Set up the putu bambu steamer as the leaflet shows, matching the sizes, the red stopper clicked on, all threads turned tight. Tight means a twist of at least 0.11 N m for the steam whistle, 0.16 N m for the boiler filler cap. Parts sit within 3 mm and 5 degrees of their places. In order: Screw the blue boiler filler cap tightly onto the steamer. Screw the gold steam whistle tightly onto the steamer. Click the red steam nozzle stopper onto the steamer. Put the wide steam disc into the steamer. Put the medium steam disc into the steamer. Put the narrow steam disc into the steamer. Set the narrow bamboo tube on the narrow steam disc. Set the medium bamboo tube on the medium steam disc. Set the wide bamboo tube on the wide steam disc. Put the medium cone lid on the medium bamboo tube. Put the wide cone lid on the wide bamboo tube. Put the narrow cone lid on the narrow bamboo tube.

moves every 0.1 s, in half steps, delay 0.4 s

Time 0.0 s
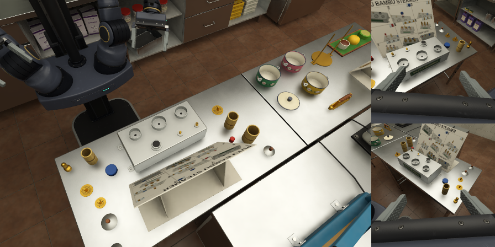C558 R378641380576559471471490405110e291622461 L475654426493558419400499508110e419604521

hold
B502503500
B506512500
B513524499
B519536498
B525546498
B528553498
B530556498
B530557498
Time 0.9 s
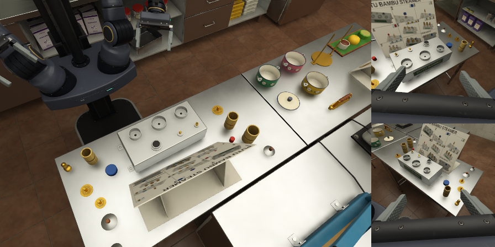C558 R384641381576558470471490405110e296622461 L482654427493558419400500509110e425604521

B530556498
B527551498
B524544498
B518534499
B512523499
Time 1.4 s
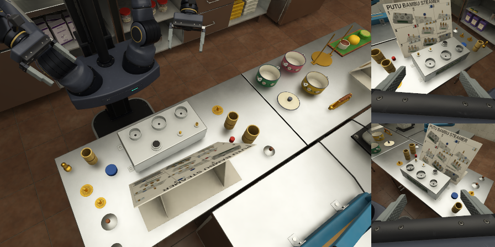C558 R416641382575559470470490405110e326622464 L514654428492558419400499509110e455604523

hold
hold
L496498500
hold
hold
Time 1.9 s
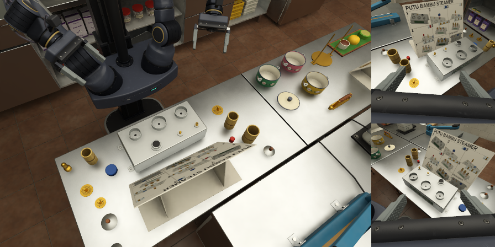C558 R437641383575559469469490405110e350622465 L535655428491558419401499510110e479604524

hold
hold
hold
R502518483493494505460
R504536463482484515460
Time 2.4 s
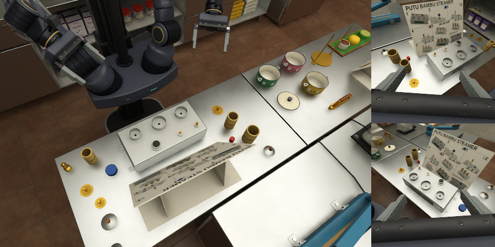C558 R436641384575559469469490405110e350622465 L534654429492558419400499510110e480604524

R505554450465464531460
R505558446448444544463
R505558446440432551500
R502558446440428551500
R503558449443426549500e511472414
R503558449446422548500
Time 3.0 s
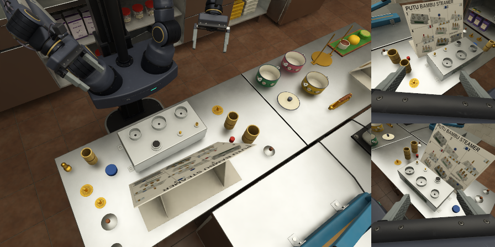C558 R437647378572563471483475405087e349618458 L534654429492558419400499510110e480604524

R502556451451418548500
R499556452454416546500
R501556453457414545500
R502556451461412542500
R501556453466408541500
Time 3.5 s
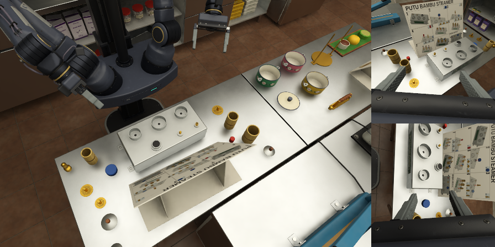C558 R438663364558578477557442442065e352610435 L534654428492558419400499510110e479604524

R500556454470406538500
R500558454473402537500
R500558454475402537500
R500558454481402535500
R499556456487402532500
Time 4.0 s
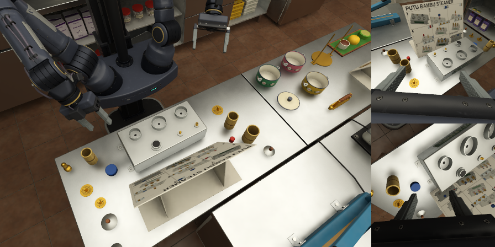C558 R438677352539591485591464522065e368600419 L534654428492558419400500510110e479604524

R498558458491400529500
R499560461494400527500
R498566462497402526500
R499570465501410523500
R500560475501442514500
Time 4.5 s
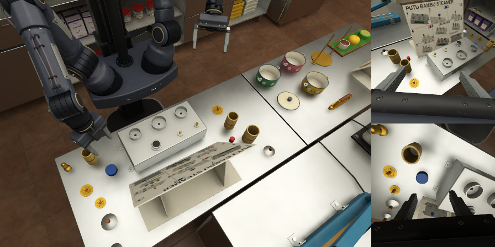C558 R438693339518598493543498590065e398596404 L534655428492558419400499510110e479604524

R501542487502474505500
R499522497500492500500
hold
hold
hold
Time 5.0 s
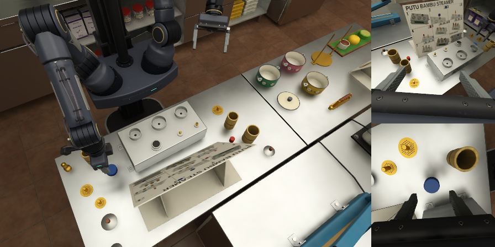C558 R438709330500600500468500595065e413603387 L534655428492558419400499510110e479604524

hold
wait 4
R501518503
R503540504499498502500
R503558504e530522475
R502560501e529524472
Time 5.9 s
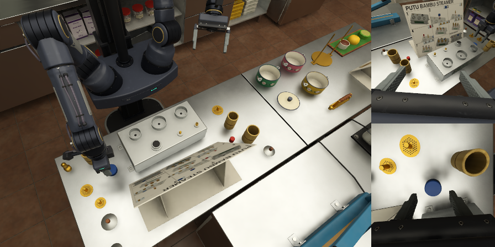C558 R438712330500600500465500594065e414604386 L534655428492558419400499510110e480604524

R500548500
R499530502
R499514502
R499504502
hold
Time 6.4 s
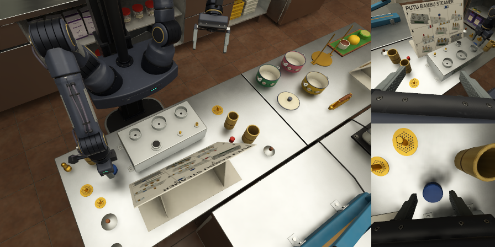C558 R439723330499600500464500593065e419608381 L534655428492558419400499510110e480604524

R499498502500500500470
hold
hold
hold
hold
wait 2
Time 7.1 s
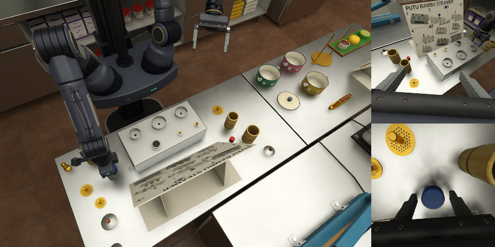C558 R439727330499600500464500593065e420610379 L534655428492558419400499510110e480604524

hold
R499476502500498500500
R501450503500488500500
R510422508500454500500
R520408513501418498500
R535406519500396500500
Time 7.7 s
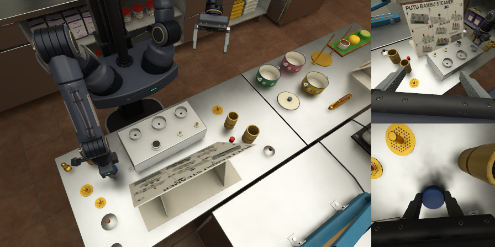C558 R439727330499600500464500593045e420610379 L534655428492558419400499510110e480604524

R544416524500390500500e470480529
R558426532500386500500e482486524
R565436536501386498500e489490517
R568446538500388500500
R575452541500386500500
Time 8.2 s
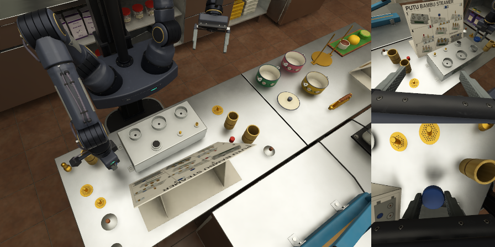C558 R443709332500600500424500565045e411604386 L534655428492558419400499510110e480604524

R575462541500390500500
R575468541501394498500
R562484536501414498500e498518467
R546500528500438500500e480534441
R533510518500454500500e472548423
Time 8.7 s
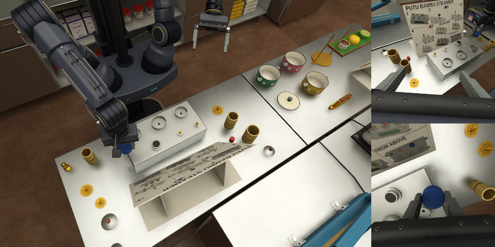C558 R460693341500600499405500470045e408601390 L534655428492558419400499510110e480604524

R533508518501454498500e473560417
R528514515501464498500e482558429
R519526511499478497500e494544453
R510526508498488499500e500524475
hold
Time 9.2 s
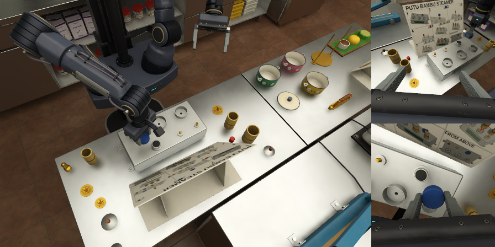C558 R475690349500600500450500413044e405611376 L534654428492558419400499510110e480604524

hold
hold
R514508499
R530516496
R531528494502500501500
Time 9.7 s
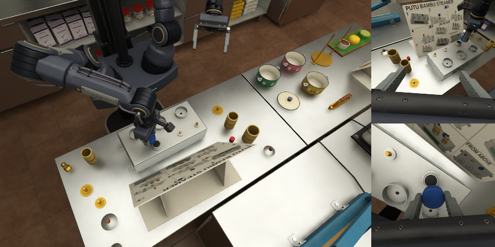C558 R479695351501600499464500407044e405617369 L534654428492558419400499510110e480604524

R521534495
R510532499501500498500
R502522501
R499512502
R499506502
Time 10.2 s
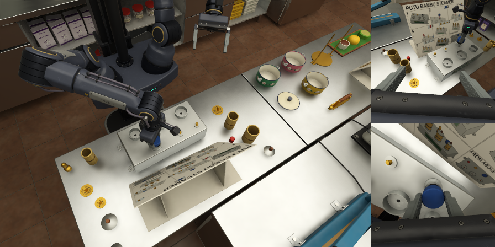C558 R484699350500600500464500407044e409619367 L535655428492558419400499510110e480604524

R498504504
hold
R498504504500504500500
R498504504502528501500
R498504504502558501500
R498504504502590501500
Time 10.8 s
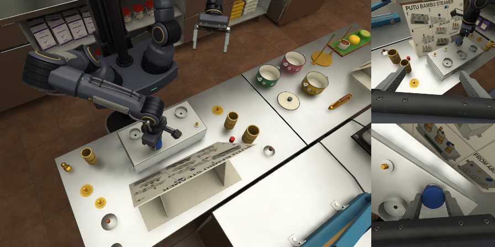C558 R485703349501600500464500407044e411622365 L534655428492558419400499510110e480604524

R498504504502614501500
R498504504502622501500
R498504504502626501500
R498504504502628501500
R498504504502626501500
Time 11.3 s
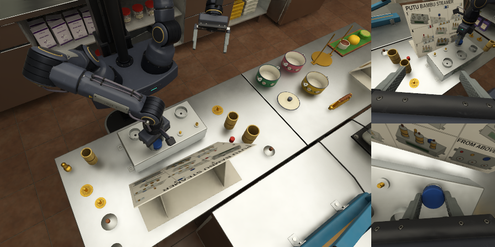C558 R485703349500600500426500433044e412619367 L534655428492558419400499510110e480604524

R498504504502626501500
R498504504500624500500
R500504504500628500500
R500504504502626501500
R500504504500624500500
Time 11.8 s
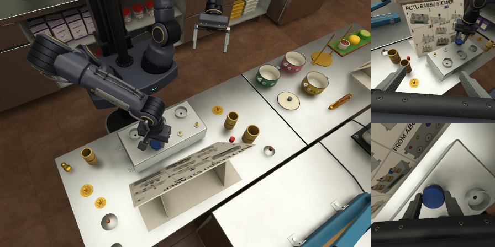C558 R484703349500600500407500536044e416614373 L534655428492558419400499510110e480604524

R500504504500626500500
R500504504501624498500
R501504503500628500500
R501504503500626500500
R501504503500626500500
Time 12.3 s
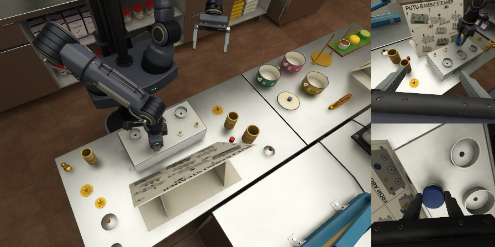C558 R484703349500600500501500600044e421609380 L534655428492558419400499510110e480604524

R501504503500626500500
R501504503500624500500
R501504503500626500500
R501504503500628500500
R501504503500626500500
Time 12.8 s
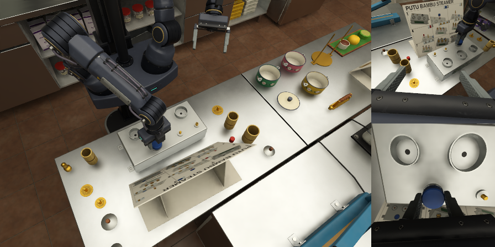C558 R484703350500600500585500553044e426607385 L534655428492558419400499510110e480604524

R499504502500626500500
R499504502500624500500
R499504502500626500500
R499504502500626500500
R499504502500622500500
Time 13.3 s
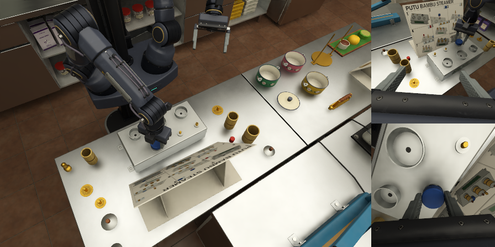C558 R484703350500600500586500448044e432605392 L534655428492558419400499510110e480604524

R499504502500604500500
R499502502500584500500
R499502502500548500500
R499502502500518500500
hold
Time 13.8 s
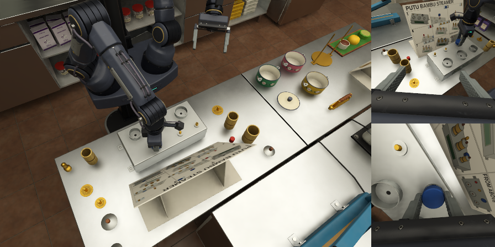C558 R485704349500600500495500400044e439605400 L534655428492558419400499510110e480604524

hold
R497498501
hold
hold
hold
R499498502500500500513
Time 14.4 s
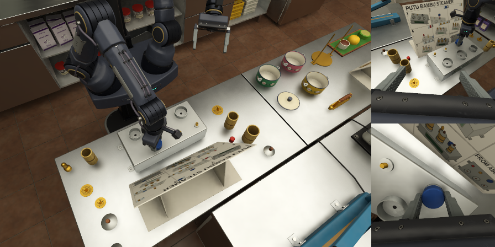C558 R485704349500600500466500406044e443606403 L535655428492558419400499510110e480604524

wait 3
R497500501500498500500
R497502501500478500500
R499502502500448500500
R499500502500416500500
R497500501500392500500
R497498501501378498500
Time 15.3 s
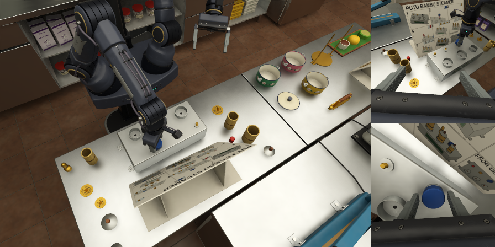C558 R485704349500600500466500406057e443606403 L535655428492558419400499510110e480604524

R498498504501376498500
R496498503500374500500
R497498501500376500500
R497498501500378500500
R497498501501376498500
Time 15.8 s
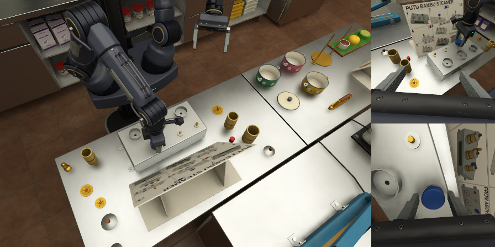C558 R485704349500600500540500408057e437605397 L535655428492558419400499510110e480604524

R499500502501376498500
R497498501500376500500
R497498501500376500500
R497498501500374500500
R497500501500374500500
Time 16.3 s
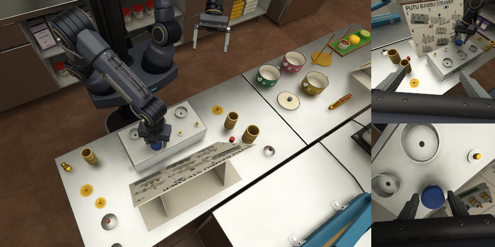C558 R484704350500600500600500495057e430606390 L535655428492558419400499510110e480604524

R497500501500376500500
R499500502501376498500
R499498502501376498500
R497498501500374500500
R498500499500378500500
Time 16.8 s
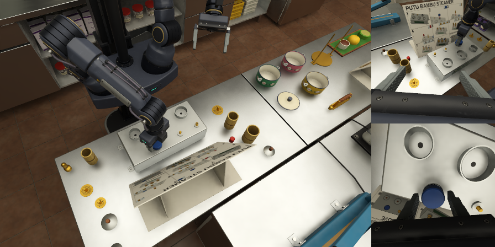C558 R484704349500600500549500587057e424608383 L534655428492558419400499510110e480604524

R500500500500378500500
R500498500501378498500
R499498502499376497500
R499500502498376499500
R499500502500376500500
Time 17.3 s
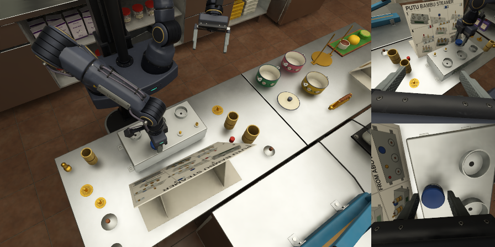C558 R484704349500600501444499583057e419612376 L534655428492558419400499510110e480604524

R499498502500378500500
R499498502501374498500
R498498504501376498500
R499500502500394500500
R499498502500412500500
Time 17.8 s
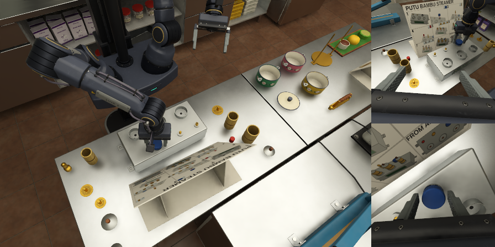C558 R485704349500600500401500488057e415616371 L534655428492558419400499510110e480604524

R499498502500446500500
hold
hold
hold
R499500502500500500477
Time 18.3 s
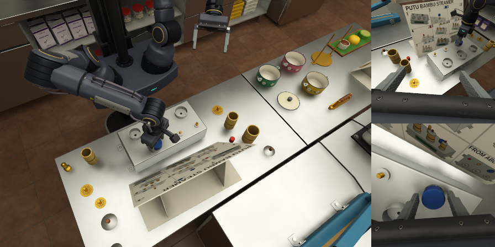C558 R485704349500600500455500411057e412621366 L534655428492558419400499510110e480604524

hold
R499498502
hold
R499498502500502500500
R499498502498524499500
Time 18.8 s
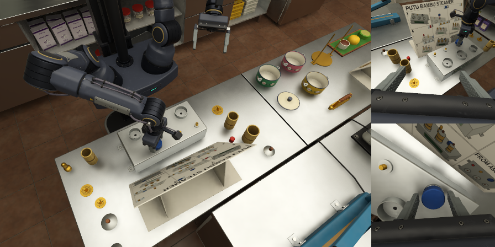C558 R485704349500600501464500407056e412622365 L534655428492558419400499510110e480604524

R499496502498552499500
R499496502500584500500
R499496502500608500500
R499496502498622499500
R498496504500624500500
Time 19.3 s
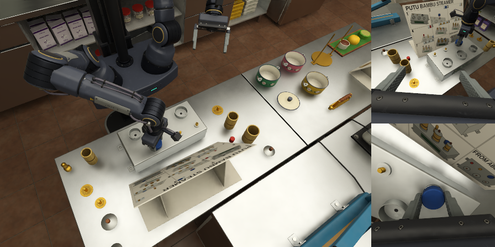C558 R485704349500600500454500411044e412621365 L534655428492558419400499510110e479604524

R498494504500626500500
R498494504500626500500
R498494504500624500500
R498494504500624500500
R501494503500624500500
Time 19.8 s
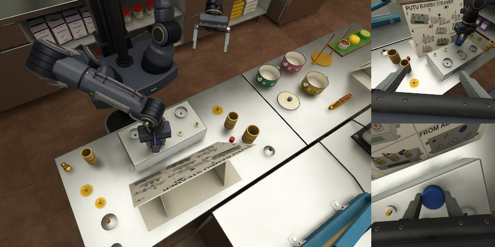C558 R484704349500600500401500490044e415616370 L534655428492558419400499510110e479604524

R501494503500624500500
R501494503500624500500
R501494503500624500500
R501494503500622500500
R501494503500626500500
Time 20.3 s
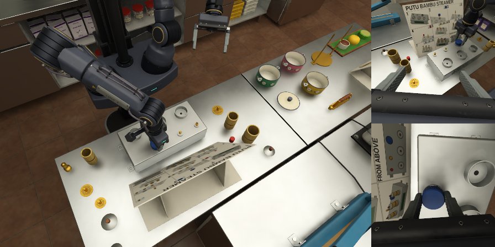C558 R484704349500600500446500584044e419612377 L534654428492558419400499510110e479604524

R502494501500626500500
R502494501501626498500
R502494501501624498500
R502494501500624500500
R502494501500626500500
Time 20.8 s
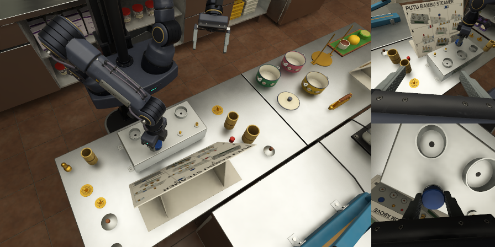C558 R484704350500600500551500586044e424608383 L534655428492558419400499510110e480604524

R500494500499622497500e518494521
R500494500498626499500
R500494500500626500500
R500494500498624499500
R498494499498624499500
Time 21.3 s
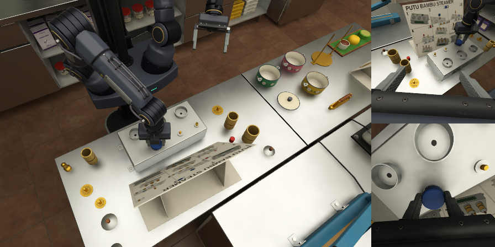C558 R484705350500600500600500494044e430606390 L534655428492558419400499510110e480604524

R498494499500624500500
R498494499500624500500
R498494499498608499500
R497494501500586500500
R497494501500552500500
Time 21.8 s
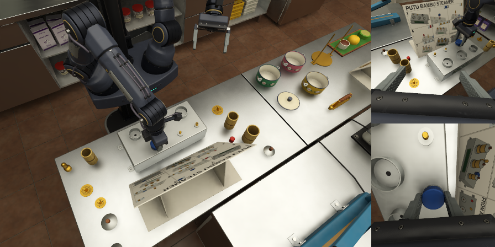C558 R485705350500600500539500408044e436605396 L535655428492558419400499510110e479604524

hold
R497494501500506500500
hold
hold
R497494501500502500513
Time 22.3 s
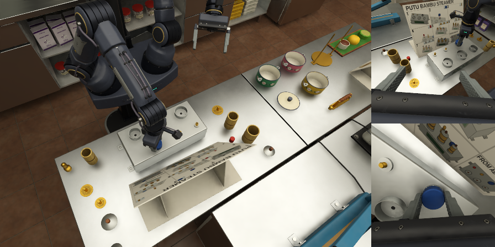C558 R485705349500600500467500406044e443606402 L535655428492558419400499510110e479604524

hold
hold
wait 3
R499500502
hold
hold
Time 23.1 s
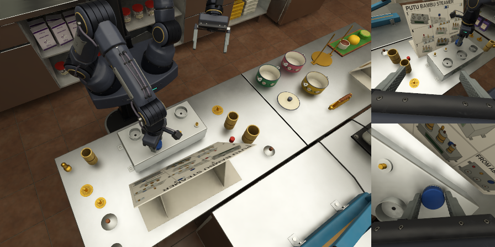C558 R485704349500600500466500406055e443606402 L535655428492558419400499510110e479604524

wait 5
R496476500
R491454500500494500488
R464436494498472499500
R431436489500446500500
R407452483500420500500
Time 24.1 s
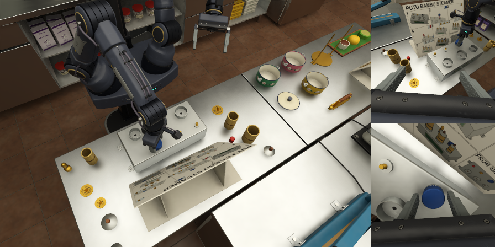C558 R485704349500600500465500406057e443606402 L535655428492558419400499510110e480604524

R400474482500402500500
R400492482499396502500
R397498480499394502500
R397502480500394500500
R399504481500396500500
